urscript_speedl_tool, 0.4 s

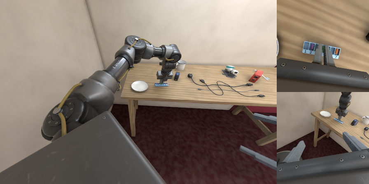R 345 280 126, -56 38 74, 64 -36 67, 110. L 196 465 640, -1 94 34, 100 0 3, 7. Camera 495, 0 67 74, 100 0 0

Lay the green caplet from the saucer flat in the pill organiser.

speedl(in_tool([0.000, 0.000, 0.000, 0.00, 0.00, 0.00]), a=5) # right
rq_move(0) # right
speedl(in_tool([-0.002, 0.001, 0.001, 0.02, 0.00, 0.01]), a=5) # left
rq_move(204) # left
